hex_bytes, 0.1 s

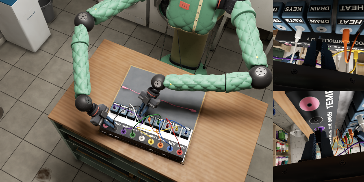R -146 1425 623, 66 71 -26, 37 0 93, 12. L 12 1438 697, -47 71 -53, 75 0 -66, 12. Base. Camera 1541, -1 86 50, 100 1 0

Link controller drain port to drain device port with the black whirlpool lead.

800800800800800800FF98047FA804800800800FFF800800800
